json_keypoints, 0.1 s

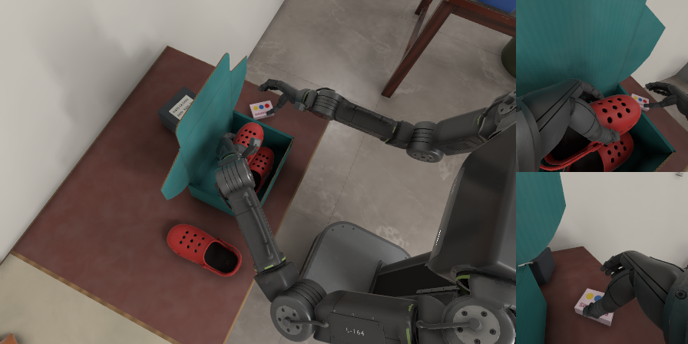R 613 -233 61, 61 41 -68, 69 -70 19, 68, tips 13 -1 105, 18 80 105, 3 80 105, -10 81 102, -24 81 89. L 584 -26 150, -24 -66 -71, -97 14 19, 60, tips 13 -3 105, 18 -76 105, 3 -77 105, -11 -75 102, -23 -72 92. Base. Camera 405 340 966, 12 -36 -93, -89 -45 6
{"right": {"points": [539.8, -281.5, 142.5, 582.3, -201.6, 52.1, 642.9, -263.7, 69.0], "thumb": [12.6, -1.4, 104.5], "index": [17.7, 79.8, 105.3], "middle": [3.4, 79.6, 105.2], "ring": [-10.4, 80.6, 102.2], "little": [-23.6, 81.0, 89.4]}, "left": {"points": [612.3, 53.3, 235.4, 544.9, -20.3, 157.6, 622.9, -31.8, 142.4], "thumb": [12.7, -3.2, 104.6], "index": [17.9, -75.7, 105.3], "middle": [3.1, -76.5, 105.3], "ring": [-10.9, -75.2, 102.2], "little": [-22.9, -72.2, 91.6]}, "base": [0.0, 0.0, 0.000]}

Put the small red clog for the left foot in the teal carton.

{"right": {"points": [540.2, -281.8, 142.2, 582.7, -201.8, 51.8, 643.4, -264.0, 68.7], "thumb": [12.8, -1.0, 104.4], "index": [17.6, 79.9, 105.3], "middle": [3.4, 79.7, 105.2], "ring": [-10.5, 80.4, 102.2]}, "left": {"points": [632.6, 49.8, 188.4, 571.7, -21.7, 106.9, 635.2, -31.9, 94.7], "thumb": [12.4, -19.1, 104.6], "index": [17.7, -67.7, 105.6], "middle": [3.3, -71.9, 104.9], "ring": [-10.6, -72.1, 102.3], "little": [-22.9, -72.1, 91.6]}, "base": [0.0, 0.1, 0.000]}
